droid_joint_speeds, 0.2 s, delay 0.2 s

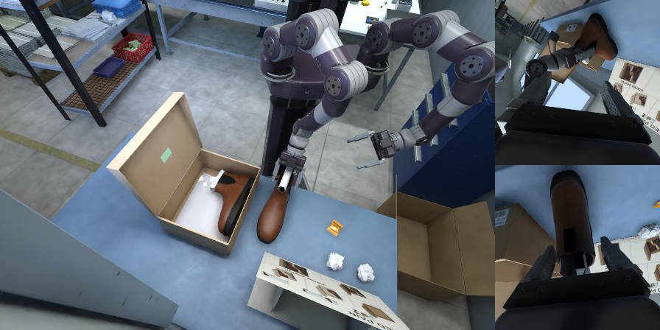R joints -23 56 48 102 36 -55 26, 349 -184 907, 50 -31 -81, 53 85 1, 84. L joints 17 60 22 105 -106 -67 19, 344 68 1042, -4 -93 -36, 91 12 -40, 94. Torso joints 905. Base. Camera 834 -450 1727, -58 13 -80, 17 99 4

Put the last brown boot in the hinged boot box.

[0.01, 0.01, 0.00, -0.01, 0.00, 0.00, -0.01, 0.53, 0.00, 0.00, 0.00, 0.00, 0.00, 0.00, 0.00, 0.00, 0.000, 0.000, 0.000, 0.00]
